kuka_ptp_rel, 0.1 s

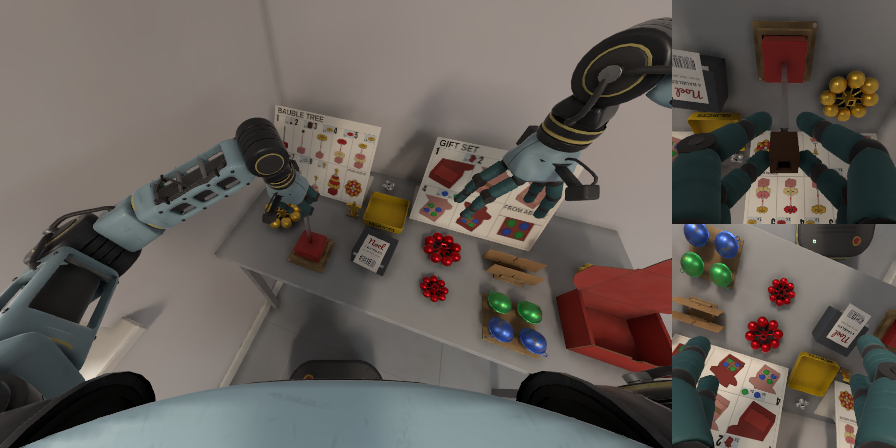R joints -11 127 18 119 -56 77 124, 393 -301 388, 0 0 -100, 0 100 0, 112, tips 19 -66 131, 19 66 131, -19 66 131, -19 -66 131. L joints 62 35 -62 111 59 -96 -45, 489 90 274, 29 -11 -95, 35 94 0, 18, tips 19 17 131, 19 -17 131, -19 -18 131, -19 18 132. Torso joints 771. Base. Head 0 54. Camera 126 -1 701, 58 0 -81, 0 -100 0

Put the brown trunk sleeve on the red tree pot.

L: PTP_REL {A1 -0.42, A2 0.10, A3 -0.25, A4 -0.03, A5 -0.42, A6 0.46, A7 -0.03}
L: GRIP(18.5)
